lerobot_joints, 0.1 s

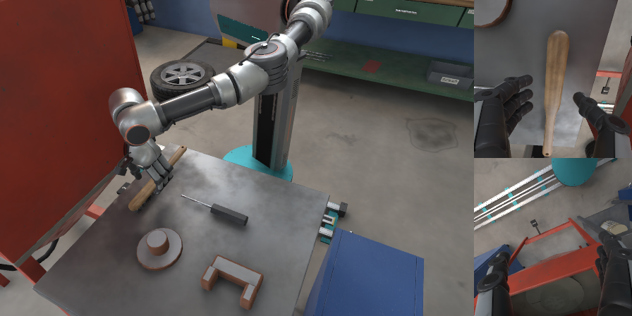R joints 123 52 -99 112 -65 99 150, 417 -237 1167, 0 0 -100, 0 100 0, 126, tips 0 -75 145, 23 74 147, 0 74 147, -23 74 147. L joints 87 22 -97 41 -86 83 -50, 725 227 908, 0 0 -100, 35 -94 0, 60, tips 0 40 145, 23 -38 146, 0 -38 146, -23 -38 146. Torso joints 686. Base. Camera 949 792 1526, -51 -51 -69, -71 71 0
{"right_j1.pos": 123.0, "right_j2.pos": 52.1, "right_j3.pos": -99.1, "right_j4.pos": 111.6, "right_j5.pos": -65.0, "right_j6.pos": 98.5, "right_j7.pos": 149.9, "right_grip.pos": 100, "right_thumb_x.pos": 0.0, "right_thumb_y.pos": -75.3, "right_thumb_z.pos": 145.1, "right_index_x.pos": 23.0, "right_index_y.pos": 73.7, "right_index_z.pos": 146.7, "right_middle_x.pos": 0.0, "right_middle_y.pos": 73.7, "right_middle_z.pos": 146.7, "right_ring_x.pos": -23.0, "right_ring_y.pos": 73.7, "right_ring_z.pos": 146.7, "left_j1.pos": 86.9, "left_j2.pos": 21.7, "left_j3.pos": -96.6, "left_j4.pos": 41.4, "left_j5.pos": -86.0, "left_j6.pos": 82.6, "left_j7.pos": -49.8, "left_grip.pos": 48, "left_thumb_x.pos": 0.0, "left_thumb_y.pos": 39.8, "left_thumb_z.pos": 144.7, "left_index_x.pos": 23.0, "left_index_y.pos": -37.9, "left_index_z.pos": 146.4, "left_middle_x.pos": 0.0, "left_middle_y.pos": -38.0, "left_middle_z.pos": 146.4, "left_ring_x.pos": -23.0, "left_ring_y.pos": -38.0, "left_ring_z.pos": 146.4, "t1.pos": 686.2, "forward.pos": 0.0, "left.pos": 0.0, "turn_left.pos": 0.0}

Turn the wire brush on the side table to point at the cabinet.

{"right_j1.pos": 123.0, "right_j2.pos": 52.1, "right_j3.pos": -99.0, "right_j4.pos": 111.6, "right_j5.pos": -65.0, "right_j6.pos": 98.5, "right_j7.pos": 149.9, "right_grip.pos": 100, "right_thumb_x.pos": 0.0, "right_thumb_y.pos": -75.3, "right_thumb_z.pos": 145.1, "right_index_x.pos": 23.0, "right_index_y.pos": 73.6, "right_index_z.pos": 146.8, "right_middle_x.pos": 0.0, "right_middle_y.pos": 73.6, "right_middle_z.pos": 146.8, "right_ring_x.pos": -23.0, "right_ring_y.pos": 73.6, "right_ring_z.pos": 146.8, "left_j1.pos": 85.6, "left_j2.pos": 21.3, "left_j3.pos": -96.8, "left_j4.pos": 41.0, "left_j5.pos": -86.3, "left_j6.pos": 81.4, "left_j7.pos": -50.2, "left_grip.pos": 37, "left_thumb_x.pos": 0.0, "left_thumb_y.pos": 32.5, "left_thumb_z.pos": 144.2, "left_index_x.pos": 23.0, "left_index_y.pos": -34.7, "left_index_z.pos": 146.4, "left_middle_x.pos": 0.0, "left_middle_y.pos": -34.7, "left_middle_z.pos": 146.4, "left_ring_x.pos": -23.0, "left_ring_y.pos": -34.7, "left_ring_z.pos": 146.4, "t1.pos": 686.3, "forward.pos": -0.1, "left.pos": 0.1, "turn_left.pos": 0.0}
